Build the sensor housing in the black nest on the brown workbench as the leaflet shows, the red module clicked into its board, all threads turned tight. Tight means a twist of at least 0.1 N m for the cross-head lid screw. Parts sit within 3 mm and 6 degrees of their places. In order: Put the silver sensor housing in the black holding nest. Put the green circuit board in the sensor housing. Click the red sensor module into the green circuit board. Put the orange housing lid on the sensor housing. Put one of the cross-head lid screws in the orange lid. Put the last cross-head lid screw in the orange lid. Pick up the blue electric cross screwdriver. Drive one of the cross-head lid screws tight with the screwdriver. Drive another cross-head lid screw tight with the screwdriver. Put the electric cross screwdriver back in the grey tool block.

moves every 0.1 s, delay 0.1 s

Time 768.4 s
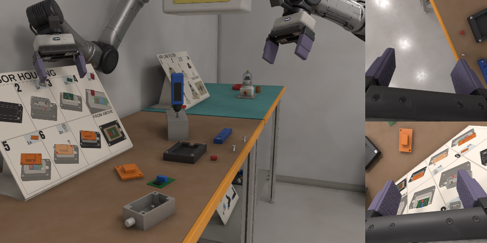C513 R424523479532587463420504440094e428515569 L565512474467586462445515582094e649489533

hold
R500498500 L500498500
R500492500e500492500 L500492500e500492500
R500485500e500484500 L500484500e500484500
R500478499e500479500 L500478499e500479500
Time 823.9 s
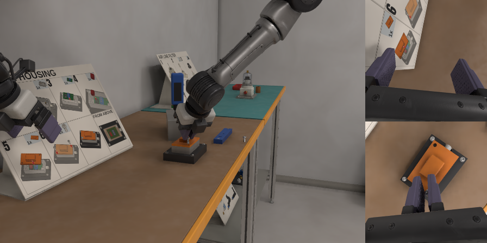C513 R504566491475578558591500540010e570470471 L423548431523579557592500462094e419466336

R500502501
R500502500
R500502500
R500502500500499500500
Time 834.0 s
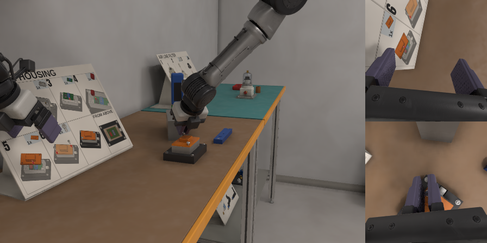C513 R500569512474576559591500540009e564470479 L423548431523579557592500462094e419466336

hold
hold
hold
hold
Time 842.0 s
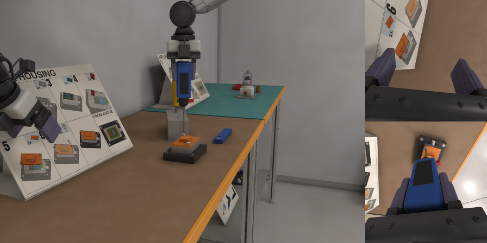C513 R502529509500600500600500507042e570439498 L423548431523579557592500462094e419466336

R500501501
hold
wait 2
R500502500
R500504500
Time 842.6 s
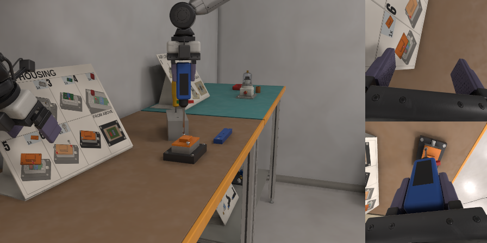C513 R502530509500600500600500507042e570439498 L423548431523579557592500462094e419466336

R500505500
hold
R500506499
R501505499501500500500
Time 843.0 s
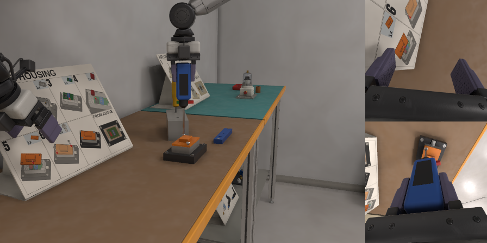C513 R502530509500600500600500507042e570439498 L423548431523579557592500462094e419466336

hold
hold
hold
R500506500
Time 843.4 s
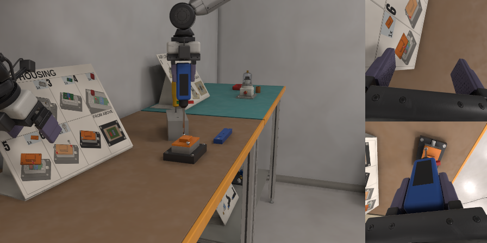C513 R502530509500600500600500507042e570439498 L423548431523579557592500462094e419467336

hold
hold
hold
hold
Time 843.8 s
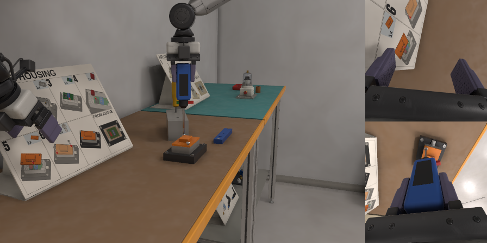C513 R502530509500600500600500507042e569439498 L423548431523579557592500462094e419466336

hold
R501505499
hold
hold
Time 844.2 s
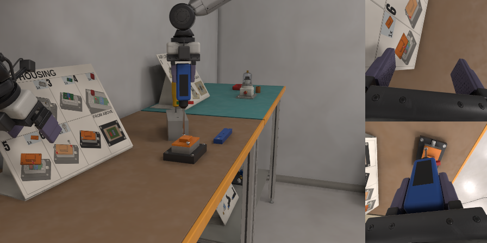C513 R502530509500600500600500507042e569440498 L423548431523579557592500462094e419466336

R500505500
hold
hold
hold
